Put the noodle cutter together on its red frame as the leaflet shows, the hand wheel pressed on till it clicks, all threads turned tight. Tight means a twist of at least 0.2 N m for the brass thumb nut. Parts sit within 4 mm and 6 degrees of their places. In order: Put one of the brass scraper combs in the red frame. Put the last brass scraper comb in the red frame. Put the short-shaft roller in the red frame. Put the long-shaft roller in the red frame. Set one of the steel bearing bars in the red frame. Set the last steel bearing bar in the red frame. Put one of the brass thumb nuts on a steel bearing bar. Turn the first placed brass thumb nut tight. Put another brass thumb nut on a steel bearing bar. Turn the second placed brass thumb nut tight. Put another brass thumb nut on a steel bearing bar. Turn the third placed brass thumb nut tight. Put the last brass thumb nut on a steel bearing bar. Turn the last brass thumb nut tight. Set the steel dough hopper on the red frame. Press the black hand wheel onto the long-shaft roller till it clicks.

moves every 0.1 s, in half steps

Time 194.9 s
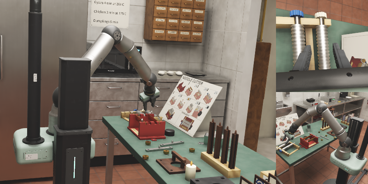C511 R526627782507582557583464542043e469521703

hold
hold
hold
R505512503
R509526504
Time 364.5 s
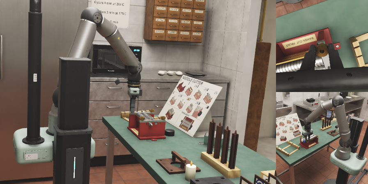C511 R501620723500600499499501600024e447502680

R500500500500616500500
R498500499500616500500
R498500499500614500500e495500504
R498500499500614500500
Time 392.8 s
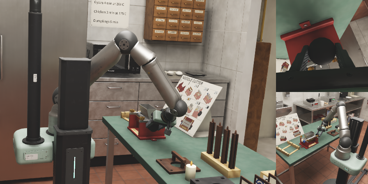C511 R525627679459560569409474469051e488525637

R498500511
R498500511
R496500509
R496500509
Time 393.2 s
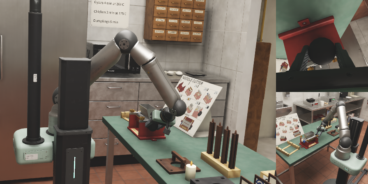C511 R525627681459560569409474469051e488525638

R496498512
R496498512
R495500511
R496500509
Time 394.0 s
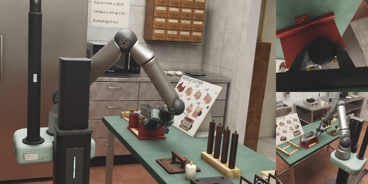C511 R524627685460560569409474469051e488524640

R499500502500500500500
hold
hold
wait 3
R500500500502500501500
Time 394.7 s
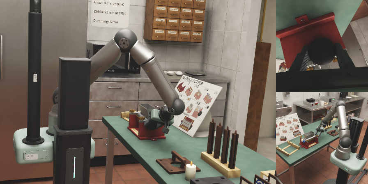C511 R524627684460560569409474469051e488524640

R502500497
R502500494
R503500492
hold
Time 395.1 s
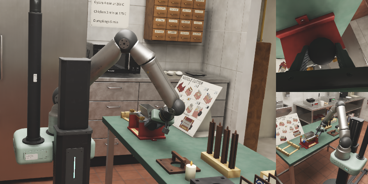C511 R524627684459559570409474469051e488524639

hold
hold
R500500500
R499500504500500500515
hold
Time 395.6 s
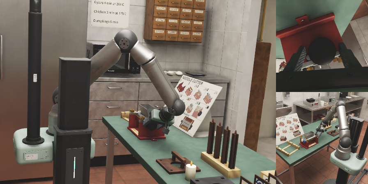C511 R524627684459559570409474469066e488524639

hold
hold
hold
R504496488
R508488474498500499500
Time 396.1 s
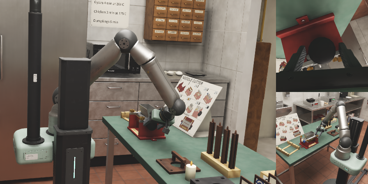C511 R524626683459559569409474469066e488524639

R512464465493500495500
R513438463489500495500
R509416472486498493500
R506406485482498490500
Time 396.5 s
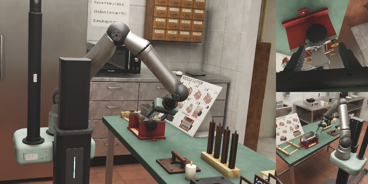C511 R527611676462568563407476471066e480517641

R502406489482500490500
R504414491484500491500
R505436493488500492500
R501460498493500495500
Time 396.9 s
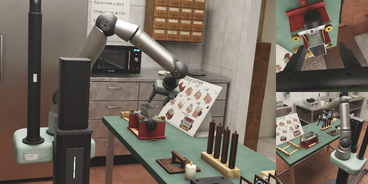C511 R528595674468576556406479474066e467508647

R501482498
hold
R500500500
hold
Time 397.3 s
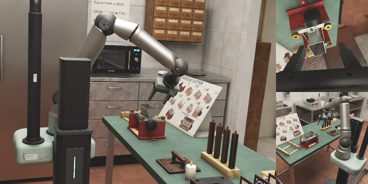C511 R528593674468577555406479474066e466508647

hold
hold
hold
hold
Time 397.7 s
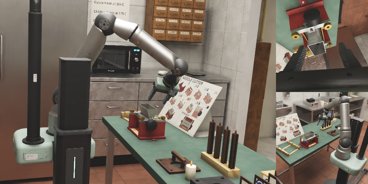C511 R528593674467577555406479474066e466508647

hold
hold
hold
hold
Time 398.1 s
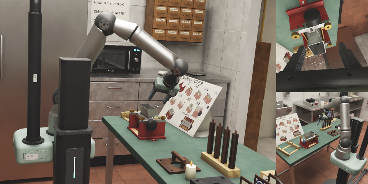C511 R528593674467577555406479474066e466508647

done
